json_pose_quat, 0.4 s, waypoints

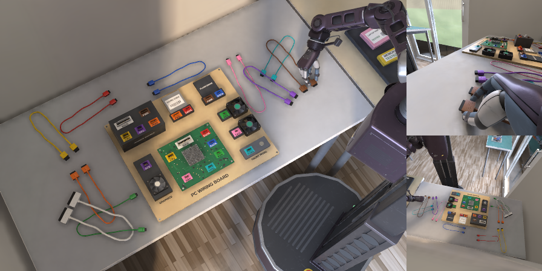R 352 -246 15, -56 18 -81, 29 96 1, 10, tips 13 24 104, 14 56 105, 5 37 58, -8 34 52, -17 33 47. Base. Camera 138 743 1583, 22 -33 -92, -78 -62 3
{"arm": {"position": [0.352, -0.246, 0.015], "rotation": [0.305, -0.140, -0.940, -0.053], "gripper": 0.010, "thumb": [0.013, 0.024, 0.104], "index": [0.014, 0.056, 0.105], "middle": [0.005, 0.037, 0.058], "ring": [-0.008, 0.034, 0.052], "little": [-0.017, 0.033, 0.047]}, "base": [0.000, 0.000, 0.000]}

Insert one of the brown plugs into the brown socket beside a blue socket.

{"arm": {"position": [0.352, -0.246, 0.031], "gripper": 0.000, "thumb": [0.014, 0.032, 0.102], "index": [0.015, 0.048, 0.103], "middle": [0.005, 0.037, 0.055], "ring": [-0.008, 0.034, 0.050], "little": [-0.018, 0.034, 0.044]}}
